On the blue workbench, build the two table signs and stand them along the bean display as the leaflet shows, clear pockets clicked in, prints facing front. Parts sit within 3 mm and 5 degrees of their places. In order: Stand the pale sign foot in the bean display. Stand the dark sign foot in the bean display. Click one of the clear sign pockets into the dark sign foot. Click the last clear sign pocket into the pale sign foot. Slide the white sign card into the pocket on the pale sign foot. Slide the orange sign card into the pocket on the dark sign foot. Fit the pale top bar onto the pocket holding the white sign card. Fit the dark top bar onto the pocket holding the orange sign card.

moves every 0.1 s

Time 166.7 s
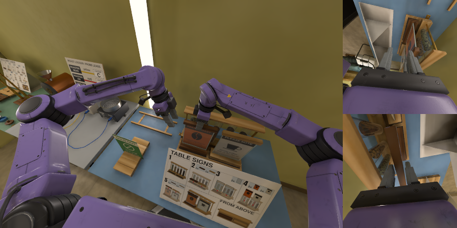C548 R537618337497600501466500406040e603569282 L505602331536592487534500594040e407563309

hold
hold
R500496500 L497498498500500500530
R500486499 L487492491
R501474495 L474484482
R505464481 L460475473
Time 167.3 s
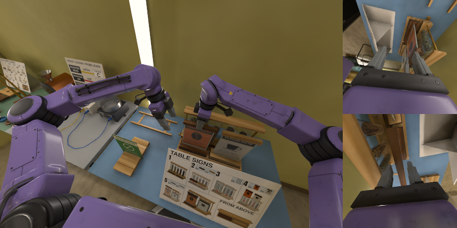C548 R538614336497600501466500406040e602567281 L500599327536592487534500594070e403563306

R509460466 L452470466
R513460452 L447467463
R516464444 L449467463
R518466440 L455472469
R518469441499500500530 L465478476
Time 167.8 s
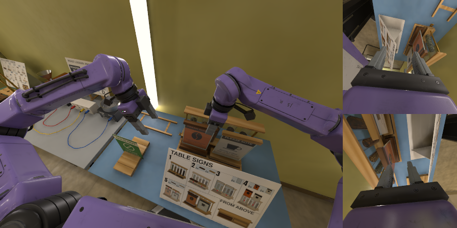C548 R543599317497600502465501406043e613561273 L480587315537592488533499594070e387561292

R516473448 L478487485
R512480459
R508488475
R504494488
hold
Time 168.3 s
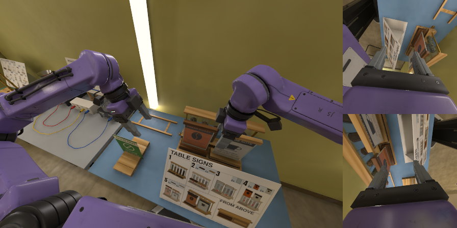C548 R547592304497600501466500406070e619558264 L476584312536592487534500594070e384561287

hold
hold
hold
hold
L500500500
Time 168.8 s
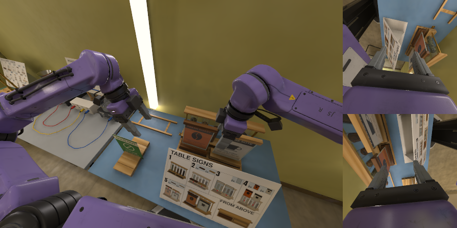C548 R547592304497600501466500406070e619558264 L476584312536592487534500594070e384561287

hold
hold
hold
hold
hold
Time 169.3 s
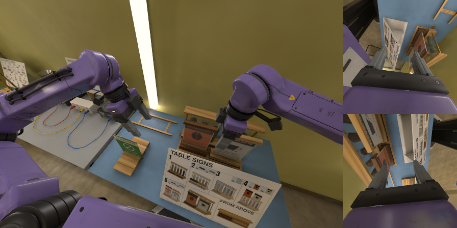C548 R547592304497600501466500406070e619558264 L476584312536592487534500594070e384561287

done
